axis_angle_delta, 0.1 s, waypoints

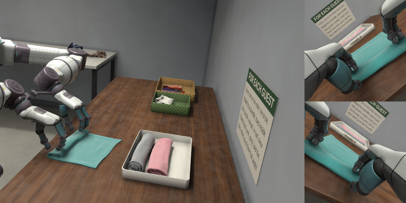R 625 -133 842, 22 -2 -97, 97 -2 22, 30, tips 21 33 153, 30 83 155, 6 83 155. L 645 46 841, 22 -2 -97, -96 17 -22, 30, tips 22 -32 153, 30 -83 154, 6 -83 154. Base. Camera 1093 -1069 1402, -10 94 -33, 99 14 9

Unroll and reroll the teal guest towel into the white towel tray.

right position: -0.1 0.0 -1.4; rotation: -0.02 -0.01 1.00 0.5; thumb: 0.0 0.1 0.0; index: 0.0 -0.1 0.0; middle: 0.0 -0.1 0.0
left position: -0.2 0.0 -1.4; rotation: -0.56 0.46 -0.69 0.7; gripper: 2.9; thumb: 0.0 -0.1 0.0; index: 0.0 0.0 0.0; middle: 0.0 -0.1 0.0
base: 0.0 0.0 0.0
